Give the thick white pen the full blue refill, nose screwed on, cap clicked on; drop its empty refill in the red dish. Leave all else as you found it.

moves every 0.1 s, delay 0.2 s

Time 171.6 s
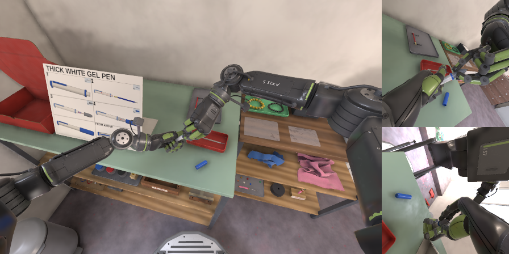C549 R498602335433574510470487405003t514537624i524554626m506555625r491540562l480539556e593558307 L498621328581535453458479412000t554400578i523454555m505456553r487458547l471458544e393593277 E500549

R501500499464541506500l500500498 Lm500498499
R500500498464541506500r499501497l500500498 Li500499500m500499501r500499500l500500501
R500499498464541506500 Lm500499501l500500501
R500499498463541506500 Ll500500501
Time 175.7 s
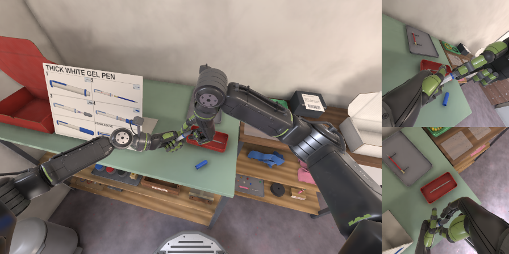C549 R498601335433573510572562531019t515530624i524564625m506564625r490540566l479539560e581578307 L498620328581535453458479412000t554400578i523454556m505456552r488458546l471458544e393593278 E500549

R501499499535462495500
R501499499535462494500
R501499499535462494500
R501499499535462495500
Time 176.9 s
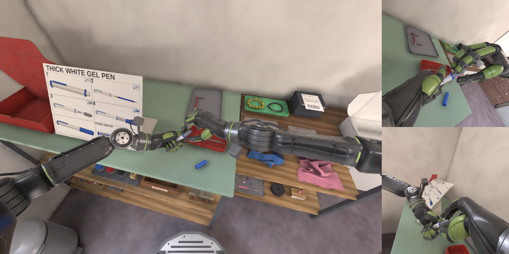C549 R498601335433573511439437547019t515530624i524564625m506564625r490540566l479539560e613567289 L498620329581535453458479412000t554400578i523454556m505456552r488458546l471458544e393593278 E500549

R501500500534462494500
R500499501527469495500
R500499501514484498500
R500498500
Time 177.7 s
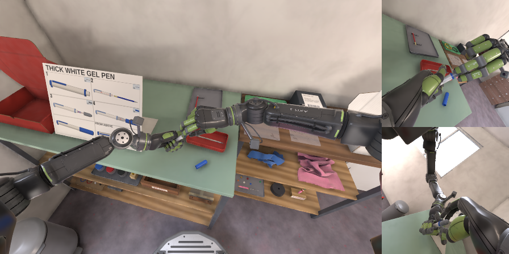C549 R499601335433573510427437473019t515530624i524564625m506564625r490540566l479539560e606561297 L498620328581535453458479412000t554400578i523454556m505456552r488458546l471458544e393593278 E500549

R501497501498498500500t500505500i500495500m500494500
R501498501t500505500i500495500m500494500
Rt500505500i500495500m500494500
Rt500500499i500495500m500497500
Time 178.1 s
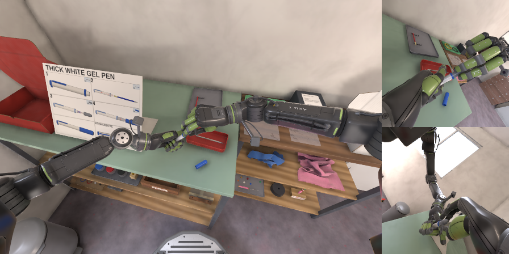C549 R499601336433574508428437473007t515535625i524558625m506557626r490540566l479539560e606561298 L498620329581535453458479412000t554400578i523454556m505456552r488458546l471458544e393593278 E500549

R500498499494507501500t500504498i500498499m500497498
R500499499480522502500t501513496i499496498m500494497r500500498l500500499
R500499499470534503500t502521493i498494497m499492495r500500497l500500497
R500498498466538504500t503522492i498492497m499490495l501500497
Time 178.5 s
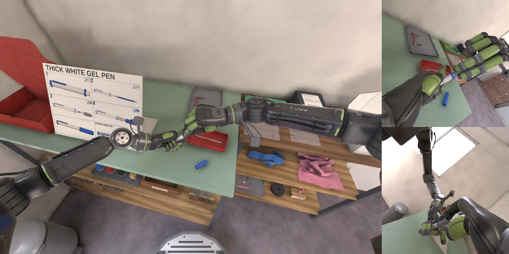C549 R499601336433574507426433492005t515536624i524555625m506555626r490540565l479539559e608561296 L498620328581535453458479412000t554400578i523454556m505456552r488458546l471458544e393593278 E500549

R500498498465539505500r500500497
R500499499465539504500t504519493r499500497l501501498
R500499500466539504500m500490495l500500498 Lt502501500i500498500
R500499500466538504500t506518493r500500497l500500498e492516503 Lt503501501i500499500m500499501r500499502l500500502
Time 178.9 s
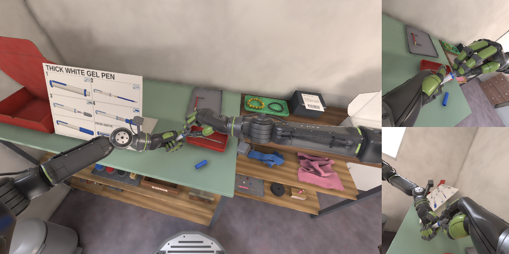C549 R499600336432573507447444564002t511539624i524555625m506555626r490540562l479539556e614566289 L498620329581535453458479412000t554400578i523455555m505456552r488458546l471458544e393593278 E500549

R500499499465538504500t508519493l500500498 Lt505502501
R499498500465539504500m499488494r500501497l500501498 Lt505502501i500499500
R500499500465539503500e469502526 Ll500500501
R499499500465538503500 Lr499499501l500500501
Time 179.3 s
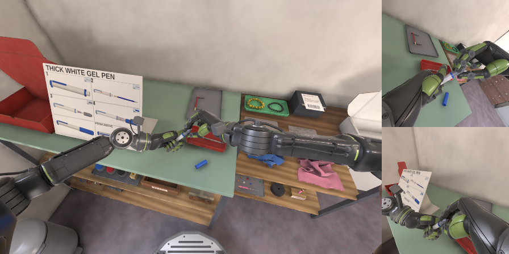C549 R499600336432573508498488599001t510539623i524554625m506556626r490541558l479540553e608572293 L498620329581535453458479412000t558401579i523454556m505456553r488458549l471458546e393593278 E500549

R499498500465538503500t510518493m499486493r500501499l500501498 Lt499500500i500498499m500498499r499499497l500499497
R500499500465538503500e463497524 Lt498499500i500499500m500499501r500499501l500500501
R500498500465538503500 Lt497499499m500499500r500499501l500500501
R500498500465538504500t512517494r499501499 Lt497499499r500499501l500500501
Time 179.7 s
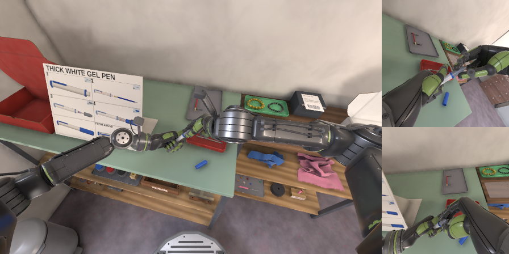C549 R499601336432573508550538578000t509541623i524553625m506557626r490542557l478541551e593572304 L498620328581535453458479412000t558402579i523454556m505456552r488458548l471458545e393593278 E500549

R500499500466537504500e471501512 Lr499499501l500500501
R500499500467535504500t512514495i498494498m500487494r500501499l500501500 Lt498499500i500498499m500497499r499498496l499499496
R500499500472531503500t512512496i498495498m500488494e477512504
R501499499483518502500t511512496i498495498m500489494
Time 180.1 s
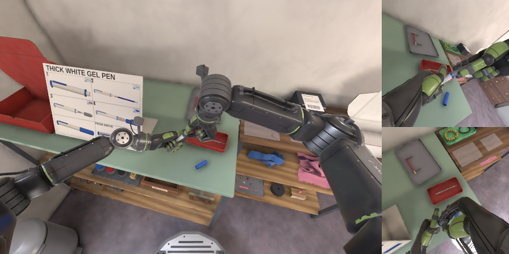C549 R499600336433573508574566515000t510540623i525554625m506556626r490543556l478542551e581573309 L498620329581536453458479412000t555400578i523454556m505456553r488458549l471458546e393593278 E500549

R501500499494506501500t508512496i497493497m500491495 Ll500499499
Ri497490496m500497498 Lm500498500
Rt505513495m500499500 Li500499499
Rt505515494i497488495 Li500499500m500499500r500499502l500500502
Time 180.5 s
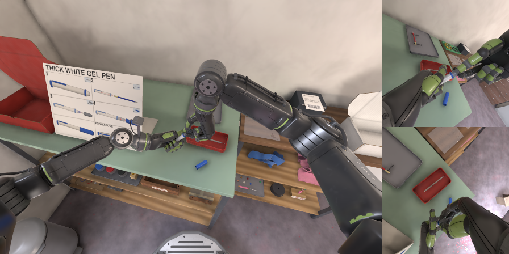C549 R499600336433574508573568492000t516539624i525557626m506549622r490543556l478542551e577576309 L498620328581535453458479412000t554400578i523454556m505456552r487458546l471458544e393593278 E500549

Rt504516493
Rt502508497i498494498 Ll500500501
Rt500499500i499500500m500500499 Li500498498m500497500r500498498l500499497
Rt501497500i500503500m500503500
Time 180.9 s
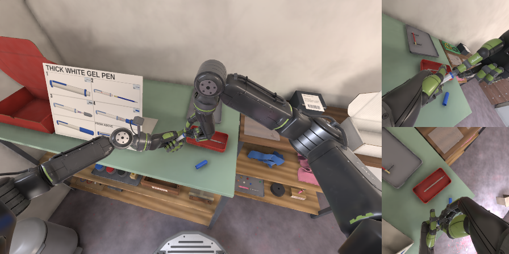C549 R499600336433574508573568493000t515540623i526557625m506549623r490543556l478542551e577576309 L498620328581535453458479412000t554400578i523454557m505456553r487458548l471458546e393593278 E500549

Rt501496500i500505500m500505500
Rt501488501i501511500m500516502r500498502l500499502
Rt500488500i500511499m500520502r500499504
Rt500492500i498506499m500519502r500497505l501498505
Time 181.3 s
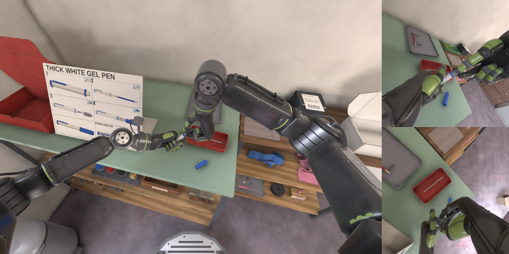C549 R499600336433574508573568493011t515534624i526563626m506556623r490542556l478542551e577576309 L498620329581535453458479412000t554400578i523454556m505456553r488458547l471458544e393593278 E500549

Ri498501500m500506501r500499506l501497504 Li500499499m500498499
Rm500499501l501499505
Rr500501503l501500504
Ri500499500m500498500r500500502l500500502
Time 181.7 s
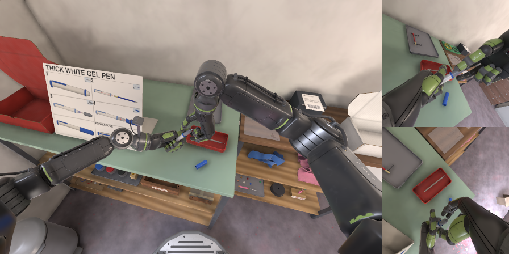C549 R499601336433574508573568493029t515526624i524569625m506571625r490540563l479539557e577576309 L498620328581535453458479412000t554400578i523454556m505456552r488458547l471458544e393593278 E500549

Rr500500502l500500501
R505494498e501502499
R512487497
R516484497501498499500e512489500
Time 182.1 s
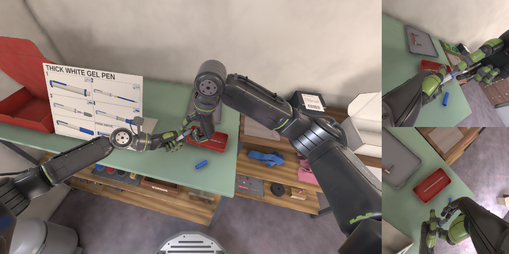C549 R499600336433573508573568493028t515525624i524568625m506569625r490540566l479539559e577576309 L498620328581535453458479412000t554400578i523454556m505456552r488458547l471458544e393593278 E500549

R516484498502494499500e515481501
R511489497504489498500e515478501
R506497497505485497500e514475501
R503501498506483496500e511476501 L498499499501499503500
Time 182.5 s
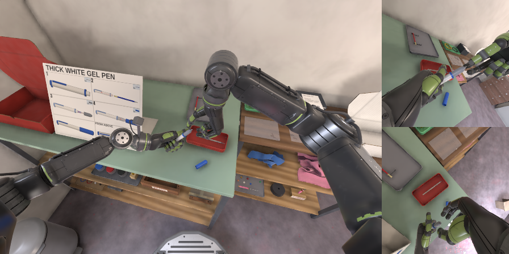C549 R505594335434575504575566501028t515525624i524568625m506569625r490541566l479539559e583570309 L498620328581535453458479412000t554400578i523454556m505456552r488458547l471458544e393593278 E500549

R502502498506483496500 L496499500503497507500
R502502498506483496500e504492500 L493498501505495511500
R502502498506483496500 L492498500507493514500
R502502497506483496500 L491498500507492515500
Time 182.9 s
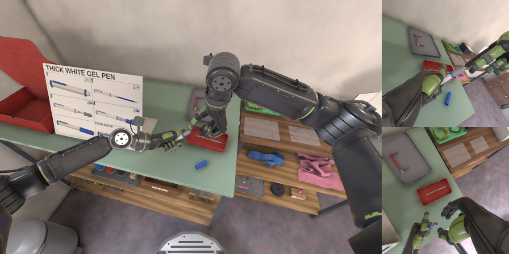C549 R506596334438579495575561526028t515525624i524568625m506569625r490541566l479539559e587563309 L496620329579544458464479409000t554400578i523454556m505456552r488458547l471458544e391588279 E500549

R502502497507483496500 L491498500507492516500i500499500m500499501r500499502l500500502
R502503497507483496500 L492499501507492515500
R502502498506483496500 L492499501507493514500
R502502498506483496500 L493500501505494512500i500499500r500500501l500500501
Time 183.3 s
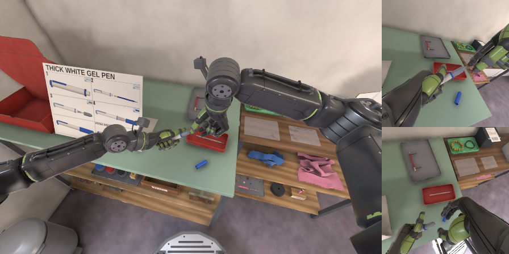C549 R507597333446583488569552550028t515525624i524568625m506569625r490541566l479539559e588561309 L492621330571565473479482404000t554400578i523454557m505456553r488458548l471458545e387582279 E500549

R502503497506482496500 L495499501504495510500i500499498m500498499r500499497l500499497
R502504497506483496500 L498499500503497506500
R502505497507483496500
R502505497507483496500
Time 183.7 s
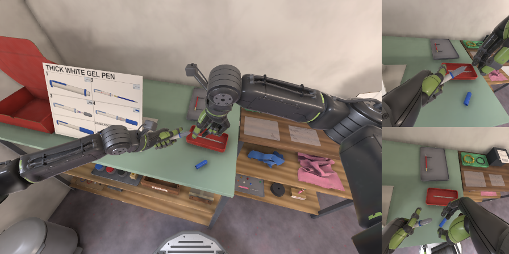C549 R508599332455588482556543571028t515525624i524568625m506569625r490541566l479539559e590561308 L489621331562576482489486402000t554400578i523454556m505456553r488458547l471458544e388583280 E500549

R501506496506483496500
R501507497506483496500e504497498
R501508497506483496500
R502508496506483496500
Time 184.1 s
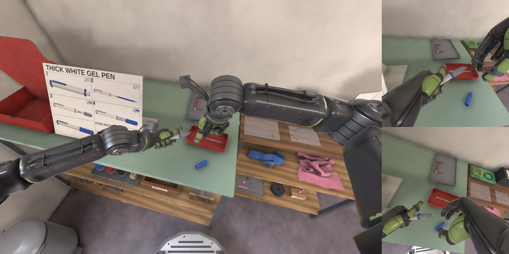C549 R509602331466592480538533587028t515525624i524568625m506569625r490541566l479539559e591561307 L489622331562576482489486402000t554400578i523454556m506456553r488458547l471458544e388583280 E500549

R502509496506483496500
R502510496507483496500e504508496
R502511496507483496500e506510495
R502511496506483496500e507507495
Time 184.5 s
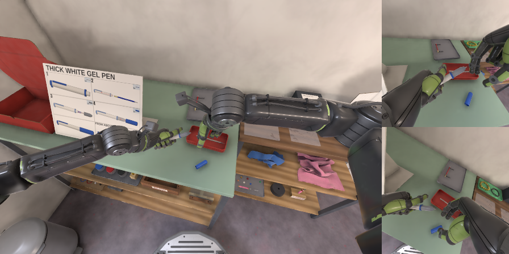C549 R510607330477596481515522596028t515525624i524568625m506569625r490541566l479539559e594562306 L489622331562576482489486402000t554400578i523454556m506456553r488458547l471458544e388583280 E500549

R501511497506483496500e506503496
R501512496506483496500
R502512496506483496500
R502512496506483496500
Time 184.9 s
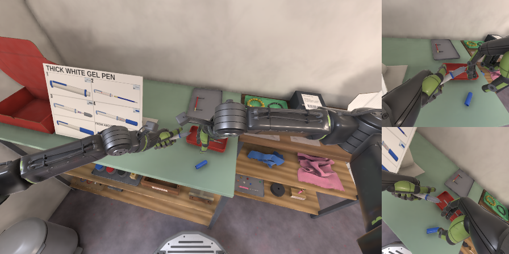C549 R511613329488598486491513599028t515525624i524568625m506569625r490541566l479539559e596564304 L489622331562576482489486402000t554400578i523454556m506456553r488458547l471458544e388583280 E500549

R502512496506482496500
R502513495506482496500
R502513496507483497500
R501512496506484497500
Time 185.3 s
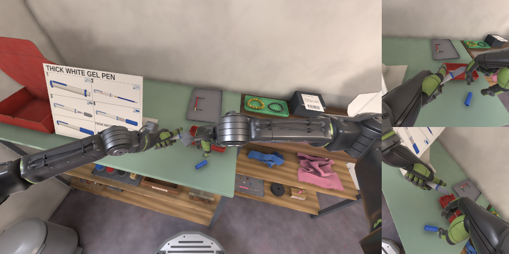C549 R512619328497600492466506594028t515525624i524568625m506569625r490541566l479539559e599566302 L489622331562576482489486402000t554400578i523454556m506456553r488458547l471458544e388583280 E500549

R502511496505485496500
R502509496505487497500e504497498
R501507497504490498500e504498498
R501504498502493499500
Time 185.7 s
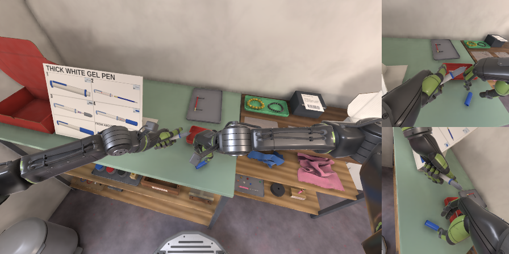C549 R513624327503600501446501584028t515525624i524568625m506569625r490541566l479539559e601566300 L489622331562576482489486402000t554400578i523454556m506456553r488458547l471458544e388583280 E500549

R501501499501497499500
hold
L500499499
hold
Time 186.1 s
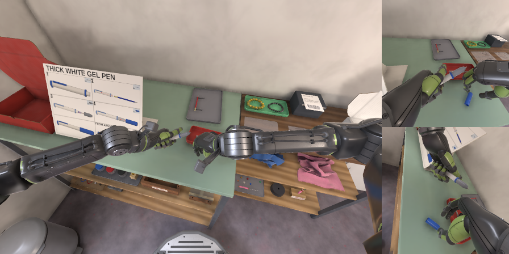C549 R513625327505600503441500581028t515525624i524568625m506569625r490541566l479539559e602567300 L489622331562576482489486402000t554400578i523454556m506456553r488458547l471458544e388583280 E500549

R500504499500501501500
R501513498500503501500
R502518498500504500500
R501516499
R501513499501501500500
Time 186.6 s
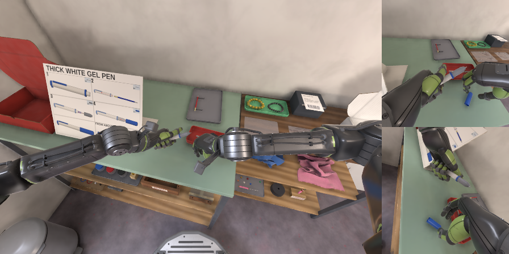C549 R513629327504600503443500582028t515525624i524568625m506569625r490541566l479539559e601570299 L489622331562576482489486402000t554400578i523454556m506456553r488458547l471458544e388583280 E500549

R500510499
R500509499
R500509499
R501506499
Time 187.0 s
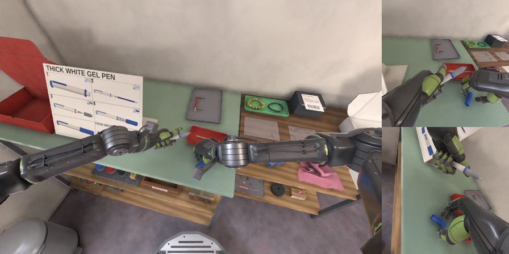C549 R513634327504600503444499583028t515525624i524568625m506569625r490541566l479539559e601574298 L489622331562576482489486402000t554400578i523454556m506456553r488458547l471458544e388583280 E500549

hold
hold
Rt500503500i499495500m501496500
R500501499
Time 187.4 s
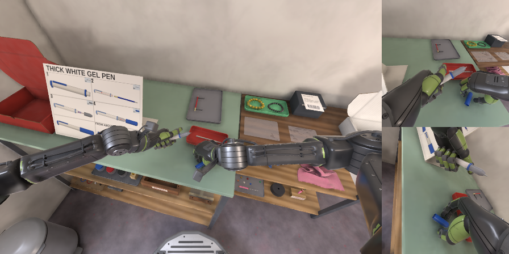C549 R513637327504600504444499583028t515525624i524568625m506569625r490541566l479539559e601575298 L489622331562576482489486402000t554400578i523454556m506456553r488458547l471458544e388583280 E500549

Rt500503500i500495500m500496500
Rt500503500i500495500m500495500
Ri500495500
Rt499503500i500494499m500495500
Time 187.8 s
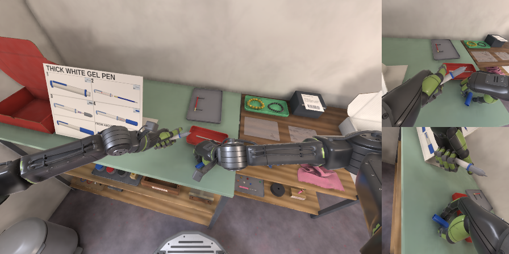C549 R513636327504600504444499583020t516529624i524564626m506564625r490541566l479539559e601575298 L489622331562576482489486402000t554400578i523454556m506456553r488458547l471458544e388583280 E500549

Rt499503500i500494499m500495500
Rt500501500i500495500m500495500
Rt500502499i499499499m500499499
Rt501508498i499498499m499497498r500500498l500500499
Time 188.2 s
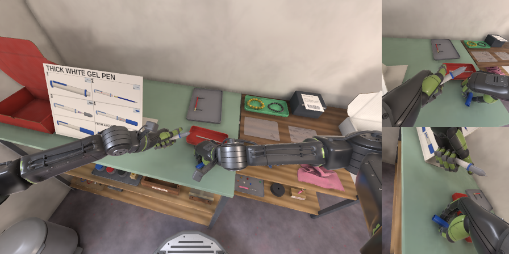C549 R513636327504600504444499583013t515530624i524559626m507559626r490541566l479539559e601575298 L489622331562576482489486402000t554400578i523454556m506456553r488458547l471458544e388583280 E500549

Rt501515496i499496498m499496497r500500497l501500497
hold
Ri499494498m500494498r500500497l501501497
Ri499493498r500500497
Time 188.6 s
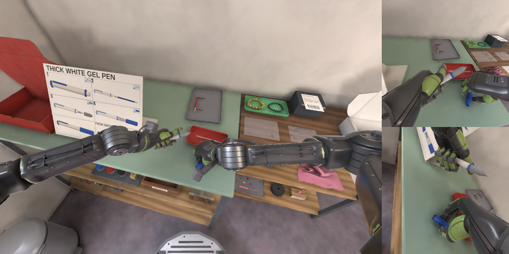C549 R513637327504600504444499583012t515532624i524559625m506559625r490540563l479539557e601575298 L489622331562576482489486402000t554400578i523454556m506456553r488458547l471458544e388583280 E500549

Rl500500498
Rr500500497l500500498
hold
Rt501513496r500501497l500501498
R501499499
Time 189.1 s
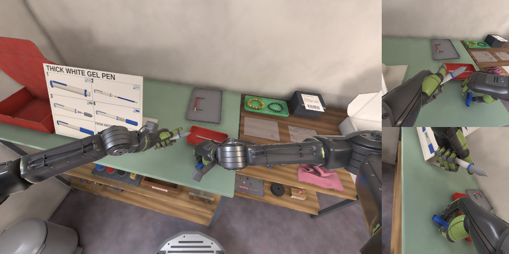C549 R513637327504600504444499583012t515532624i524559625m506559625r490540559l479540554e601575298 L489622331562576482489486402000t554400578i523454556m506456553r488458547l471458544e388583280 E500549

R501491499
R501483499r499501499l500501499e502487504
R500477500504498501500
R500476500509496501500
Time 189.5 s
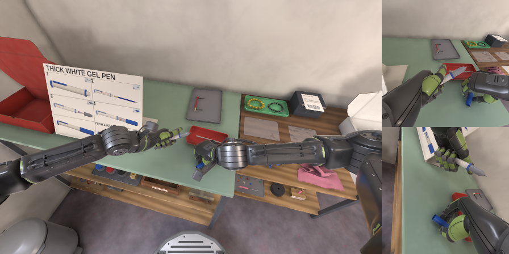C549 R513634327504600503444499583012t515532624i524559625m506559625r490541557l479541552e601572299 L489622331562576482489486402000t554400578i523454556m506456553r488458547l471458544e388583280 E500549

R500479500513493501500r500501499
R501482501515492502500
R501483501517493502500
R501483501518495502500
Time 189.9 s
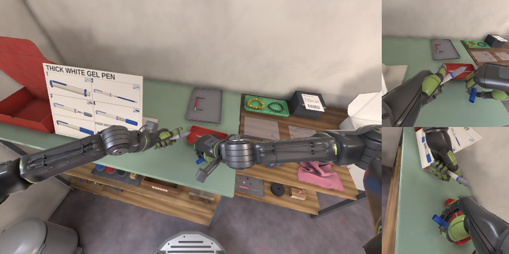C549 R513625328502598518438487578012t515532624i524559625m506559625r490542556l478542551e605570297 L489622331562576482489486402000t554400578i523454556m506456553r488458547l471458544e388583280 E500549

R500483500518498503500
R500483501517501504500
R500482501517504504500e499511496
R500482502517506503500
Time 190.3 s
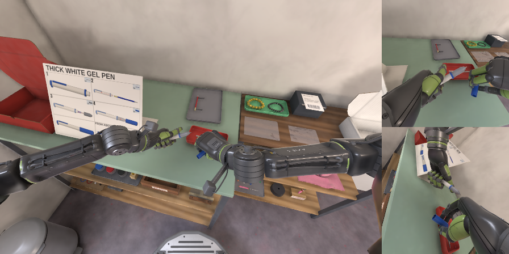C549 R513618329496590543435465568012t515532624i524558625m506559625r490543556l478542551e608574293 L489622331562576482489486402000t554400578i523454556m506456553r488458547l471458544e388583280 E500549

R499482502515509503500
R498482502514512503500
R498483503512514502500
R498484503510515501500
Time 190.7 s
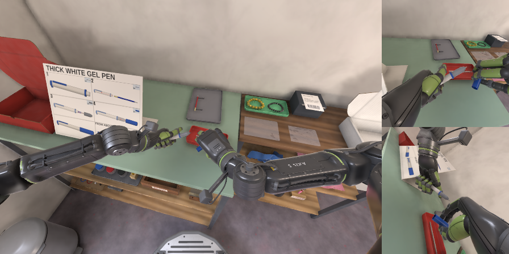C549 R513610332498578563445447564012t515532624i524558625m506559625r490543556l478542551e603580294 L489622331562576482489486402000t554400578i523454556m506456553r488458547l471458544e388583280 E500549

R498484503508517500500e466513516
R498484502506517500500e463512515
R498485502505517499500e465515510
R499488502503515499500e468514506
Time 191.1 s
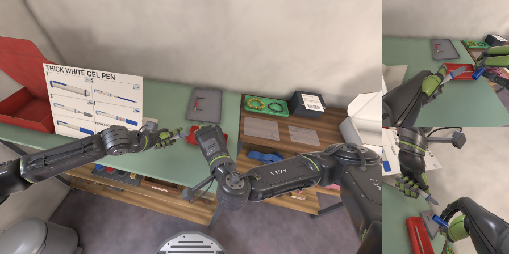C549 R512602334512569572461437567012t515532624i524558625m506559625r490543556l478542551e590587299 L489622331562576482489486402000t554400578i523454556m506456553r488458547l471458544e388583280 E500549

R499490501502512499500e474513503
R499493501502509499500e481512500
R500496500e490508498
R501498499501502500500
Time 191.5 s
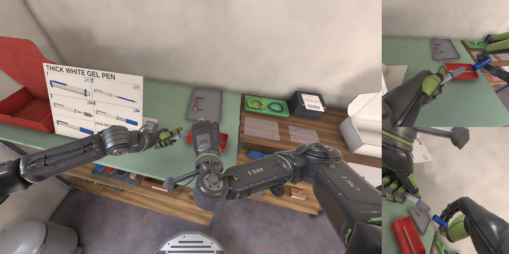C549 R512597334527565571474434571012t515532624i524558625m506559625r490543556l478542551e579592301 L489622331562576482489486402000t554400578i523454556m506456553r488458547l471458544e388583280 E500549

hold
hold
hold
R500499500
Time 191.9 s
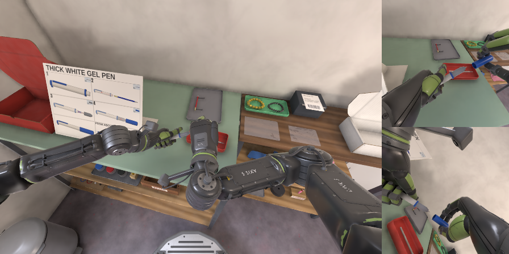C549 R512597335530564570477433571012t515532624i524558625m506559625r490543556l478542551e578593300 L489622331562576482489486402000t554400578i523454556m506456553r488458547l471458544e388583280 E500549

R497499501500499498500t502517494i498492497m499492496
R494499502500499496500t502518494m499491496e494504499
R492500502500499495500t502519494i498490497e492506498
R492501502500499496500m500491496e491506498
R492501501500499497500e491507498
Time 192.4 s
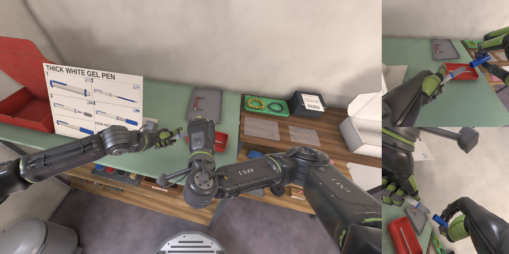C549 R510597336532563571473435571011t515533624i523559625m506558625r490543556l478542551e575595300 L489622331562576482489486402000t554400578i523454556m506456553r488458547l471458544e388583280 E500549

R492502499e491509496
R492502499e491509495
R492503499e491509495
R491504498e490510494
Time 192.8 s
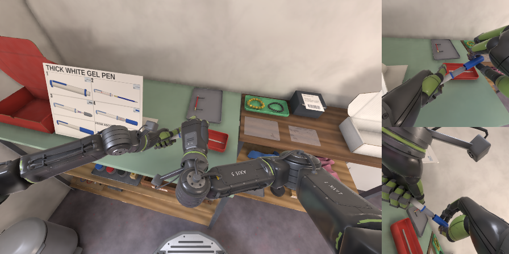C549 R506598336533562571470436571011t515533624i523558626m506558625r490543556l478542551e571598299 L489622331562576482489486402000t554400578i523454556m506456553r488458547l471458544e388583280 E500549

R489504498e488510494
R489504499e488509494
R490504499e489509494
R494502499
